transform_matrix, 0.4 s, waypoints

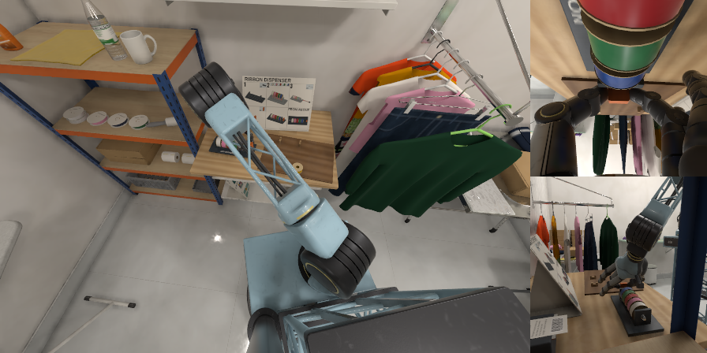R 735 146 65, -20 -59 -78, 93 -36 2, 26, tips 0 -26 175, 30 95 176, 0 24 178, -30 95 176. Base. Camera 9 191 846, 53 -10 -84, -18 -98 0
matrix: 0.294 0.934 -0.204 0.735 0.726 -0.357 -0.588 0.146 -0.622 0.024 -0.783 0.065; gripper: 0.026; thumb: 0.000 -0.026 0.175; index: 0.030 0.095 0.176; middle: 0.000 0.024 0.178; ring: -0.030 0.095 0.176
base: 0.000 0.000 0.000

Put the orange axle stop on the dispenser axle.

matrix: 0.294 0.934 -0.204 0.735 0.729 -0.357 -0.584 0.146 -0.619 0.023 -0.785 0.064; gripper: 0.029; thumb: 0.000 -0.029 0.175; index: 0.030 0.095 0.175; middle: 0.000 0.027 0.177; ring: -0.030 0.096 0.176
